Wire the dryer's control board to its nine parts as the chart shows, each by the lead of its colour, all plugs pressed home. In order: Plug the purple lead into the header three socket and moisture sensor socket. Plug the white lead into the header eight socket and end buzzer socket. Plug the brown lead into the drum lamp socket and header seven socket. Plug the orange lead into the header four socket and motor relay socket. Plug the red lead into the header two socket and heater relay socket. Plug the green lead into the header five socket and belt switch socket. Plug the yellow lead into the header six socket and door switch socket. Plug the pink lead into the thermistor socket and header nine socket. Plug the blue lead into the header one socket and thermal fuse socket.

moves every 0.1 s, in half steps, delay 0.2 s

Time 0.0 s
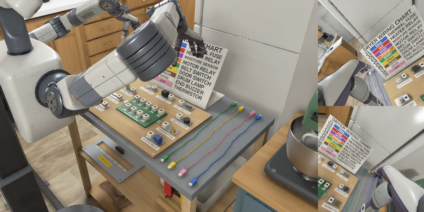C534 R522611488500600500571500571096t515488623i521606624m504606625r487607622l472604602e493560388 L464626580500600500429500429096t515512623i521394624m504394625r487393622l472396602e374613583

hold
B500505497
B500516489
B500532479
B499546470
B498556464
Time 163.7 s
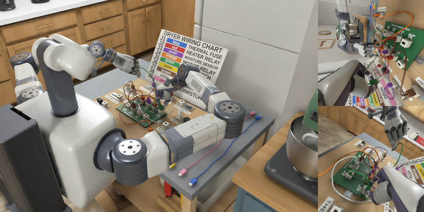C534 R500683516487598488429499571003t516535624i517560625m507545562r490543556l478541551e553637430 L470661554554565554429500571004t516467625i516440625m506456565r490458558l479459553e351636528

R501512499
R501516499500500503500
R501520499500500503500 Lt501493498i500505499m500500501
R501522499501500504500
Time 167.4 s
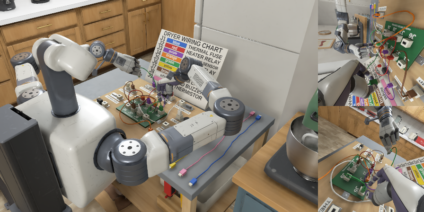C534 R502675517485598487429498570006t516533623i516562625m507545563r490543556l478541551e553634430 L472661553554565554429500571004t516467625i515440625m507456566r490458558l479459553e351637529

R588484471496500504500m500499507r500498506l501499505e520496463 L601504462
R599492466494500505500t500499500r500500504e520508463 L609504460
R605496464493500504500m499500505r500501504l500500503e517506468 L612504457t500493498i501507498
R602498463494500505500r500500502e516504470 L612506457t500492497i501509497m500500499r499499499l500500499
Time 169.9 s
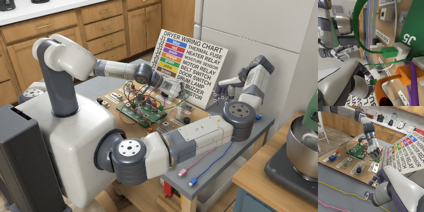C534 R562667495476594475429500571010t515529624i516564626m506543574r490540566l478539560e557632421 L523682534554564554429501570004t516467625i516440625m507456565r490458558l479459553e401642537

L500508500499500499500
L500504503491500505500
L503502506479500516500
L505498506473500524500
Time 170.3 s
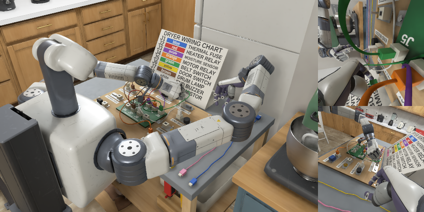C534 R562667495476594475429500571010t515529624i516564626m506543574r490540566l478539560e557632421 L523683534555563555428502569004t516467624i516440625m507456565r490458558l479459553e400644537

L505498506470500527500
L504498504472498528500
L504498504469498528500
L504498504469500528500t502494498m500500501e543494491
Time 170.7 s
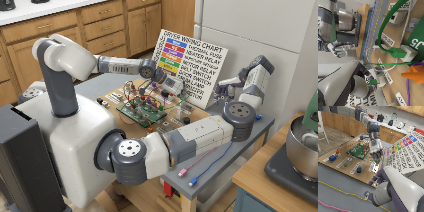C534 R562667495476594475429500571010t515529624i516564626m506543574r490540566l478539560e557632421 L524683535543579542428503569004t515467624i516440625m507456565r490458558l479459553e405639537

L504500504470500527500
L504498504472500528500t500494498
L506500503472498528500
L506498503478498520500
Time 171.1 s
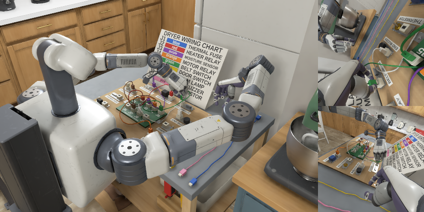C534 R562667495476594475429500571010t515529624i516564626m506543574r490540566l478539560e557632421 L524683535527593525427503568004t516467624i516440625m507456566r490458558l479459553e413638535

hold
Lr500501501
L497500500
hold
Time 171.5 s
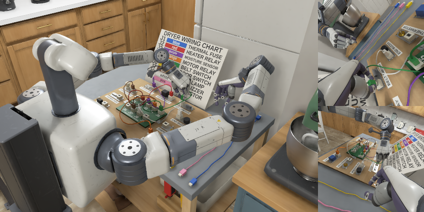C534 R562667495476594475429500571010t515529624i516564626m506543574r490540566l478539560e557632421 L524683535516598513426503567004t514467624i516440625m507456566r490458558l479459553e421638532

hold
hold
hold
hold
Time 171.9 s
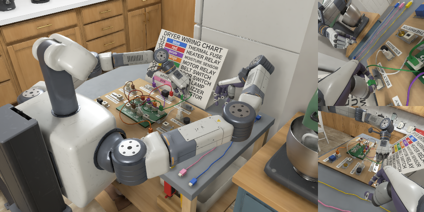C534 R562667495476594475429500571010t515529624i516564626m506543574r490540566l478539560e557632421 L524683535516598514426503567004t514467624i516440625m507456566r490459559l479459553e421638532

hold
hold
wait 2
L500502500500498497500
L497502500500494494500t501492498i501508498r500499499
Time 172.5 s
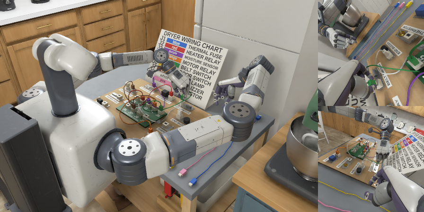C534 R562667495476594475429500571010t515529624i516564626m506543574r490540566l478539560e557632421 L524683535516598514426503567004t514467624i516440625m507456566r490459559l479459553e421638532

L496506501499494493500m500500499r500499498l500499499
L496508501500496494500t502490497i502510497m500499498
L500510500499500496500t502491498r500499498l500499499
L503510500t502489497i502511496l500500499
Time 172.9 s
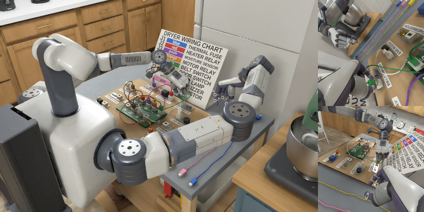C534 R562667495476594475429500571010t515529624i516564626m506543574r490540566l478539560e557632421 L524684535519597514424506565004t514466624i515440625m507456565r490458558l478459552e418639533

L503510500t502487496i502513495m500500499
L501510501t502485495i502514495
Lt502483494i502516494
Lt503481494i503517494
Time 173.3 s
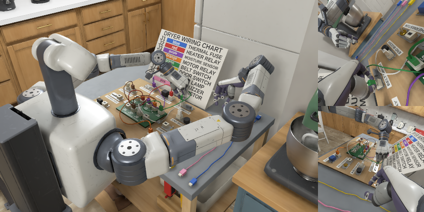C534 R562667495476594475429500571010t515529624i516564626m506543574r490540566l478539560e557632421 L524684535521597514424507565004t514466624i516441625m507455563r490457556l478459551e417640534

hold
Lt503482494
hold
L500510500500500500500t504474489i504526488
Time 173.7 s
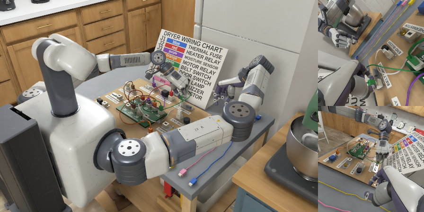C534 R562667495476594475429500571010t515529624i516564626m506543574r490540566l478539560e557632421 L524684535521597514424507565003t514466624i517441625m507455563r490457556l478459551e417640534

L500510500501500499500t505469486i505531485
L500510500503500497500t505468485i505531484
L500512500503500497500
L499514501503500497500i506531484
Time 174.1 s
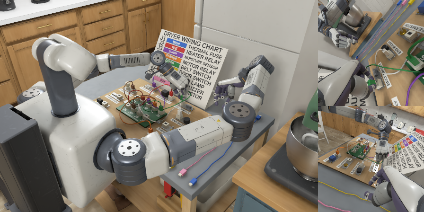C534 R562667495476594475429500571010t515529624i516564626m506543574r490540566l478539560e557632421 L524684535522596515424507565002t514465624i516441625m507455563r490457556l478459551e417640534

L500518503500500497500
L500520503
L501522504496502498500
L501524504
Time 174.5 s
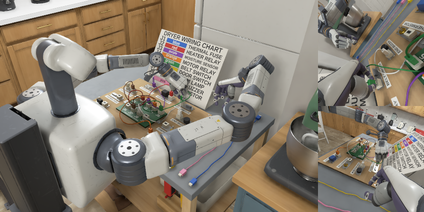C534 R562667495476594475429500571010t515529624i516564626m506543574r490540566l478539560e557632421 L524685535525596516424509565002t514465624i516441625m507455563r490457556l478459551e415641534

L503526506497500500500
L501528504499498499500
L503528503497494500500e496504501
R503504503500500500500 L503528503499496501500
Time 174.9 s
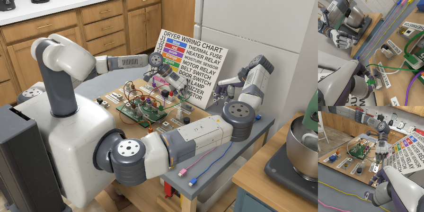C534 R561667495476594475429500571010t515529624i516564626m506543574r490540566l478539560e557632421 L524685535526595514425511565002t514465624i516441625m507455563r490457556l478459551e415642534

L504520507500506503500
L504520507500512503500
hold
hold
